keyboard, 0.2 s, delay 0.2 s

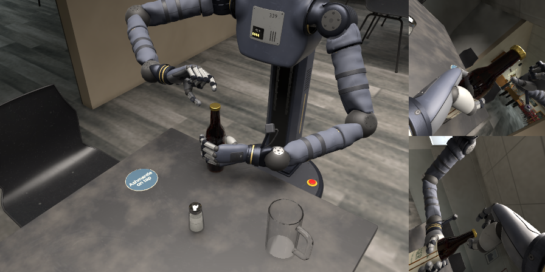R -12 567 975, 47 40 -79, 71 -70 7, 32, tips 15 14 124, 15 79 126, 6 44 75, -10 40 66, -22 39 60. L -9 688 928, -63 0 78, 78 6 62, 19, tips 16 -25 123, 21 -65 123, 4 -54 124, -13 -56 120, -28 -74 108. Camera 787, -2 59 80, 100 3 0

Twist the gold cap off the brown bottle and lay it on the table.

R> a3 f9 w1 i6 e1 l5 x1 L> z10 thumb 0 8 0 index 0 -8 2 middle 0 -10 1 ring 0 -10 1 little 0 -7 0
